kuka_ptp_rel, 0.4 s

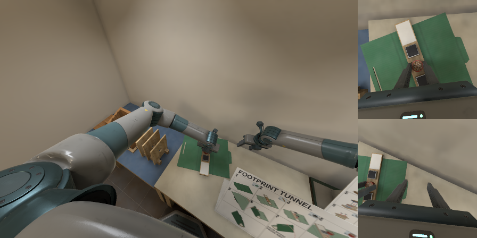R joints 79 40 -111 94 -120 49 63, 680 -225 117, 33 11 -94, 13 -99 -7, 68. L joints 68 12 -110 86 -131 63 86, 612 0 30, 29 -2 -96, -7 -100 0, 39. Torso joints 885. Base. Camera 132 28 811, 65 25 -72, 36 -93 0

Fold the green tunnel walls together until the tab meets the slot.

R: PTP_REL {A1 0.00, A2 0.02, A3 0.00, A4 0.06, A5 -0.06, A6 0.02, A7 0.05}
R: GRIP(39.5)
L: PTP_REL {A1 0.59, A2 0.26, A3 0.27, A4 1.05, A5 0.32, A6 0.72, A7 0.21}
L: GRIP(60.3)
